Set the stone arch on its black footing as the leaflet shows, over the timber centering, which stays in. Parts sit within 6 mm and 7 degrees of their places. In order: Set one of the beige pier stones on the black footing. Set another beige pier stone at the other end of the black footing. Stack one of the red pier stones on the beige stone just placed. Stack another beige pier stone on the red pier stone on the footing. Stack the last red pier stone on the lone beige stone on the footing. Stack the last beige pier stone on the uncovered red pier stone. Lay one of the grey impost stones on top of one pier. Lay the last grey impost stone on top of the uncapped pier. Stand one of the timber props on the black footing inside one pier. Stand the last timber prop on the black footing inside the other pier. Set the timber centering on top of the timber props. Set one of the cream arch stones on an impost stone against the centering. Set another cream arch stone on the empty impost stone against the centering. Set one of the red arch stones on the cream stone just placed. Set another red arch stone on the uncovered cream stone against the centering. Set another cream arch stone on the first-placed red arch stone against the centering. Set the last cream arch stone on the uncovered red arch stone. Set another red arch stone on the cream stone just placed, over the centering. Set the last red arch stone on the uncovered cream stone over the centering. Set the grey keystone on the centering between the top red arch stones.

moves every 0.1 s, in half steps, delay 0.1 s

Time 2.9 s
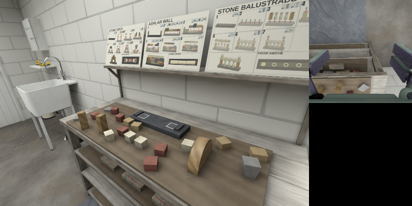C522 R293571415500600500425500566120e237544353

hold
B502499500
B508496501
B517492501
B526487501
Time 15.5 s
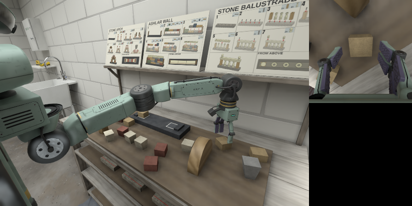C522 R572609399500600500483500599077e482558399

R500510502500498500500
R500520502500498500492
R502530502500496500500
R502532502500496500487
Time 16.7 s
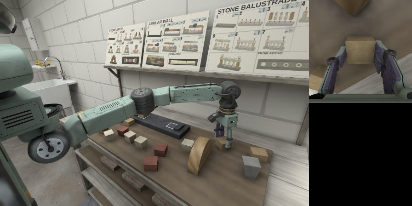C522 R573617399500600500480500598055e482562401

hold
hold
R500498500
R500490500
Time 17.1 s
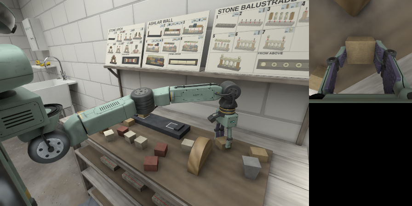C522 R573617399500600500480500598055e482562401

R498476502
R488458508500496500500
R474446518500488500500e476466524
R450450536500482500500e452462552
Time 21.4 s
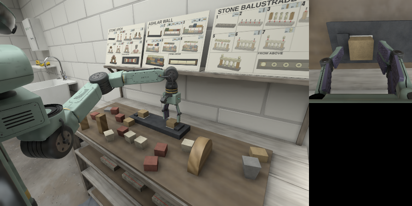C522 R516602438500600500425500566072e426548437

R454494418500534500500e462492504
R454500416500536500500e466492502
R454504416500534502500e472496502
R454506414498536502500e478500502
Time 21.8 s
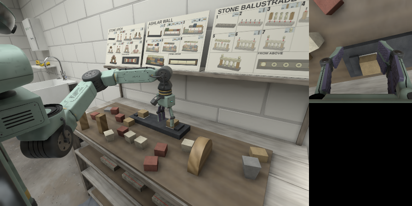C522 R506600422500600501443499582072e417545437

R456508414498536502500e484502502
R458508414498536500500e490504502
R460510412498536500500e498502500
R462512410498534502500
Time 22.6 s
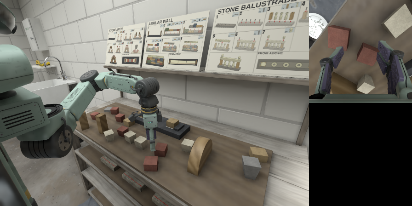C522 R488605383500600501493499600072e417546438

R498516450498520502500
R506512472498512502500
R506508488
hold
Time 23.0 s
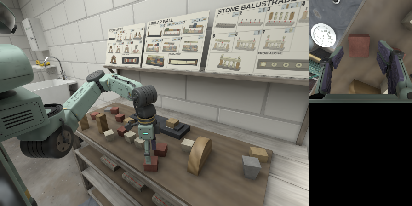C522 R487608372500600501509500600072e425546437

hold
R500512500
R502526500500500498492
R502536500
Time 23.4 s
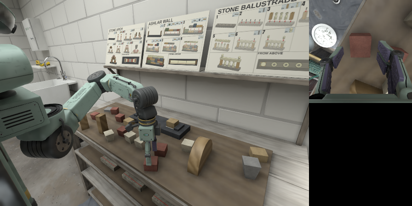C522 R487610371500600500510500600072e425547437

R500538500500500500487
R500530500
R500518500
hold
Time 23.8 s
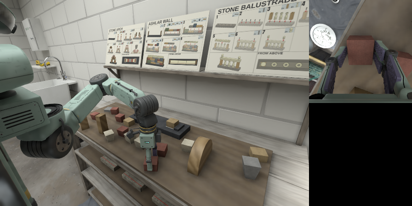C522 R488617371500600500510500600058e427551438

hold
R500500500500500500485
hold
hold
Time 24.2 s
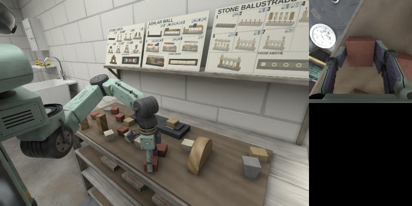C522 R488618371500600500510500600057e427551438

hold
hold
hold
R500498500500500500504
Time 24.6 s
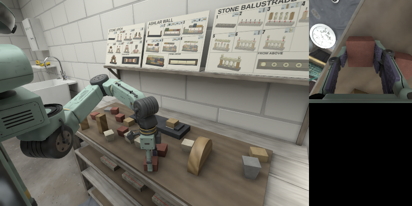C522 R488618371500600500510500600050e427551438

R500490500e496490498
R500478500e494486498
R502460502500504500500e494482496
R504442510500508500500e488478496
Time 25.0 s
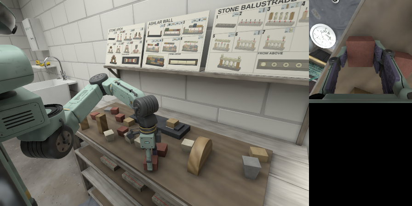C522 R488616371500600500510500600050e426550437

R512432530500512500500
R522434552500518500500
R530448572500520500500
R534464584500520500500e480508506
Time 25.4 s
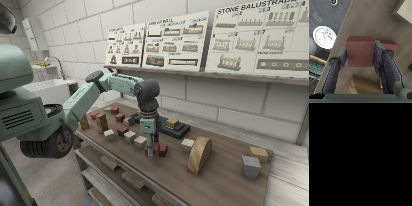C522 R490602378500600500520500598050e422547437

R538474590502520500500e488512506
R540484592502520500500e496512504
R540490594502522500500e498512504
R540494594502522498500e504516504
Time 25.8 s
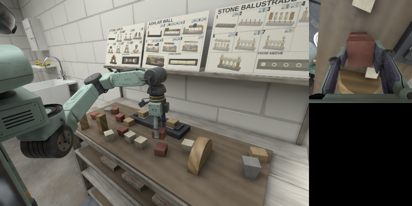C522 R498596395500600499533500594050e420550439

R540496596502520498500e508518504
R540498594502520500500e516510500
R540500592502520500500e520508498
R538502590502520498500e522508498
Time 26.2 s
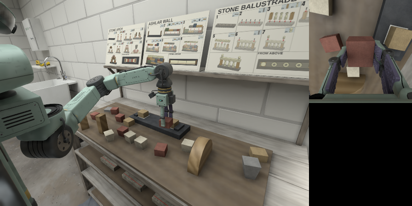C522 R508595418500600499550501587050e422553439

R534502580502518498500e520508498
R530502566504516498500e524504496
R520502546504510500500e518502496
R512500528502506500500e512502498
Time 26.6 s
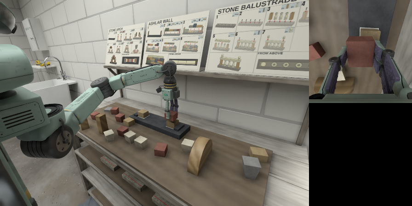C522 R515596436500600499561501579050e427555439

R506500514e504496498
Re500500500
hold
hold
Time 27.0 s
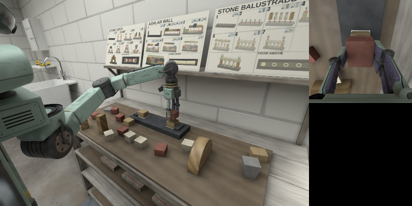C522 R517596440500600500563500577050e429555438

R502506500
R502512500
R500516498
R500514498
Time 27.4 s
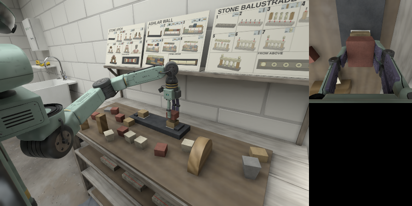C522 R517598440500600500563500577050e429556439

R500512500
R500510500
R500508500
R500504500500500498513
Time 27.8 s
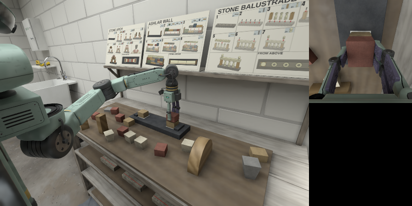C522 R517601440500600500563500577050e429558439

hold
hold
R500500500
hold
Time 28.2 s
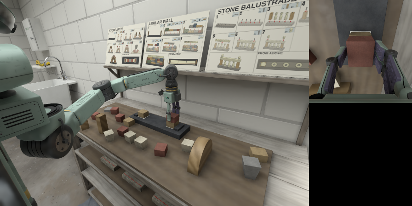C522 R517601440501600500563499577061e428559439

hold
hold
R500490500
R502478498500500500509e504484496
R508460494e510474492
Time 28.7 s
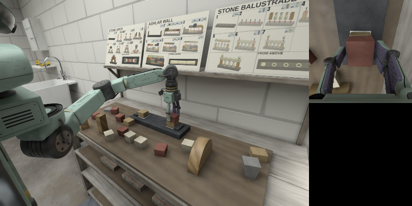C522 R517601440501600500563499577063e428558439

R518450488500498498500e520470488
R544466466498494496500e538480484
R572490444496490492500
R586508436494490490500
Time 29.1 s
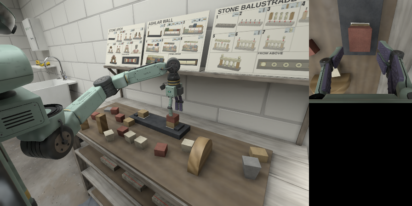C522 R522592436503600499562499579072e433553437

R588512434494490490500e566510476
R586514436496488490500e566504472
R586516436496488490500e562508470
R584518436494490490500e562514468
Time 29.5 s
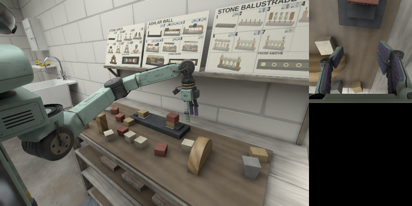C522 R541594421509599496555499584072e448555431

R584518436494490488500e560516466
R586518436496490488500e560512460
R588520434496488488500e560512456
R588520434496488488500e560514452
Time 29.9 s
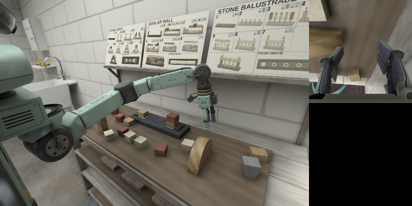C522 R560598407517598492548499588072e462558422

R588520436496488488500e560514446
R584520438494490490500e560514440
R586520436494490490500e558514432
R582520440496490488500e552514434
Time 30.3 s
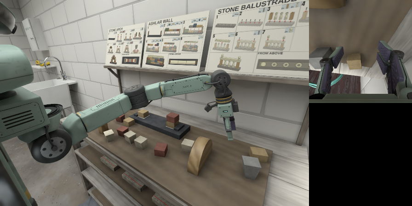C522 R579603392524597490540499592072e476561409

R572518448498490488500e544510438
R554512462498492492500
R534506476498496494500
R516504492500498496500
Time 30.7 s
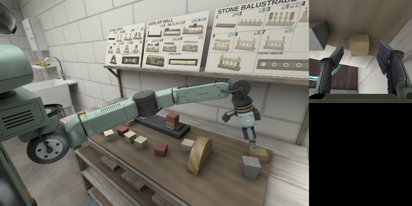C522 R594606380531595489534500594072e486563394

hold
R500500500
hold
R500502500
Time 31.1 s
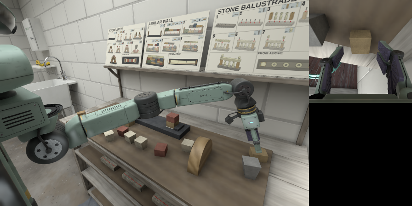C522 R596607379532594489533500594072e487563393

R506514498
R510528498500500500492
R514540496
R514546496500498500488
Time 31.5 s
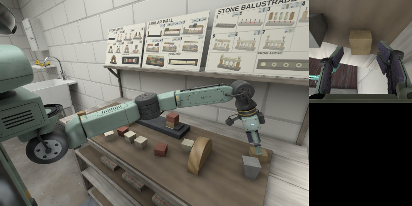C522 R597610378532594489533500594070e488565391

R512534496
R508520498
R502510500
hold
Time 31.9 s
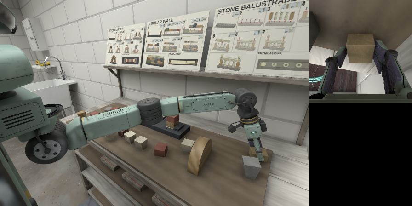C522 R599617378532594489532500595058e490569388

hold
R500498500500500500484
hold
hold
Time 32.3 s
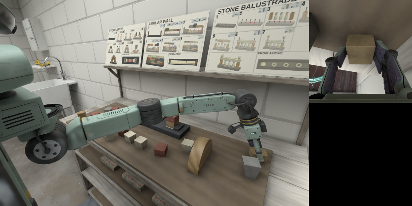C522 R599618378532594489532500595057e490569388

hold
hold
hold
hold
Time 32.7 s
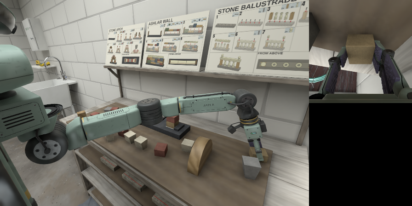C522 R599618378532594489532500595050e490569388

R500490500500500500504
R498478502
R490460508500502500500
R476448516500504500500
